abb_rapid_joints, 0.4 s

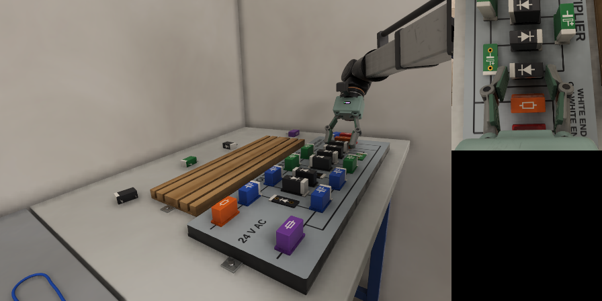R joints 51 78 117 117 26 -109 -140, 474 -381 45, 0 65 -76, 100 0 0, 54. Torso joints 702. Base. Camera 279 335 256, 62 -72 -30, -77 -63 -9
MoveAbsJ [51.3,77.7,116.6,116.6,25.5,-109.3,-139.5], vmax, fine, tool0;
g_MoveTo 53.9;
Set_torso [701.6];
Set_base [0.0,0.0,0.0];

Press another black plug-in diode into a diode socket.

MoveAbsJ [50.3,80.1,113.9,113.9,24.4,-110.3,-138.0], vmax, fine, tool0;
